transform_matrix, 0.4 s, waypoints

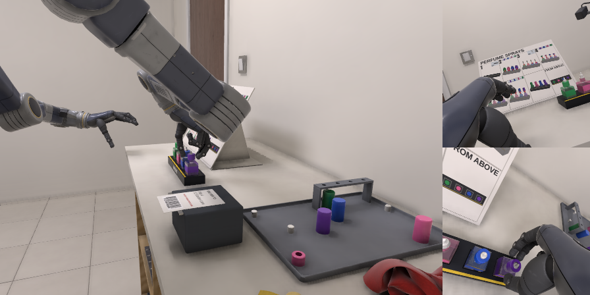R 477 -162 925, -3 9 -100, 52 -85 -9, 28, tips 15 25 124, 24 68 125, 6 69 125, -10 41 64, -22 39 58. L 604 199 929, 16 -73 -66, -57 48 -66, 96, tips 15 12 123, 21 -106 124, 4 -106 125, -13 -107 122, -28 -104 102. Base. Camera -263 -584 1149, 89 39 -24, 41 -91 1
right matrix: 0.854 0.520 -0.029 0.477 0.520 -0.849 0.092 -0.162 0.024 -0.094 -0.995 0.925; gripper: 0.028; thumb: 0.015 0.025 0.124; index: 0.024 0.068 0.125; middle: 0.006 0.069 0.125; ring: -0.010 0.041 0.064; little: -0.022 0.039 0.058
left matrix: -0.805 -0.573 0.156 0.604 -0.484 0.480 -0.732 0.199 0.344 -0.664 -0.663 0.929; gripper: 0.096; thumb: 0.015 0.012 0.123; index: 0.021 -0.106 0.124; middle: 0.004 -0.106 0.125; ring: -0.013 -0.107 0.122; little: -0.028 -0.104 0.102
base: 0.000 0.000 0.000

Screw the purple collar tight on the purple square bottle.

right matrix: 0.397 0.917 -0.050 0.476 0.918 -0.395 0.046 -0.161 0.023 -0.064 -0.998 0.925; ring: -0.010 0.040 0.066; little: -0.021 0.040 0.059
left matrix: -0.804 -0.573 0.156 0.604 -0.484 0.481 -0.731 0.199 0.344 -0.664 -0.664 0.929
